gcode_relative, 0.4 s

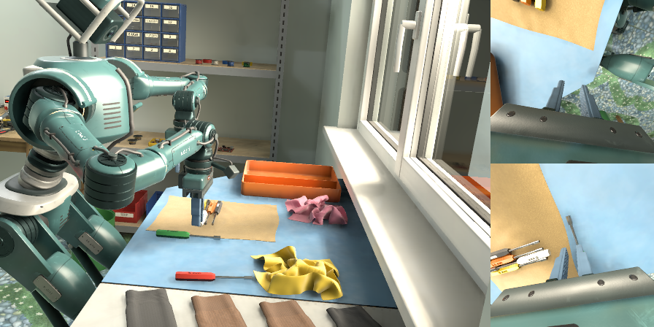R 372 -167 789, 1 1 -100, -8 -100 -1, 17. L 273 168 808, 1 0 -100, -100 0 -1, 31. Base. Camera 541 -1229 1242, -6 96 -28, 100 7 6

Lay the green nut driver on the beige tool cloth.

T1 G91 G1 X-0.3 Y-9.4 Z-13.2 A-0.2 B-0.4 C4.4 S16.5
